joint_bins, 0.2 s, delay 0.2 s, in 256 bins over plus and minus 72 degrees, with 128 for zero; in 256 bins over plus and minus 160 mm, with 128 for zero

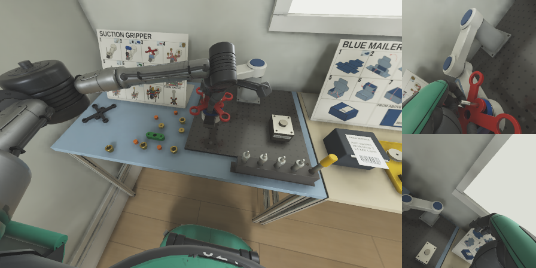R joints 117 45 -53 94 78 -114 42, 477 -213 498, 0 -1 -100, 100 0 0, 96, tips 15 -12 123, 21 106 124, 4 106 125, -13 107 122, -28 104 102. L joints 88 31 -83 109 43 -97 66, 516 64 143, 1 27 -96, -100 4 0, 17, tips 17 -25 106, 17 -68 107, 7 -45 63, -10 -43 56, -22 -42 51. Torso joints 231. Base. Head 11 45. Camera 138 15 482, 59 14 -80, 19 -98 -3

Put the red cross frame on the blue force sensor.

128 128 128 128 128 128 128 255 128 128 128 128 128 128 128 128 128 128 128 128 128 128 128 128 128 128 128 128 128 128 4 128 128 128 128 128 128 128 128 128 128 128 128 128 128 128 128 128 128 128 128 128
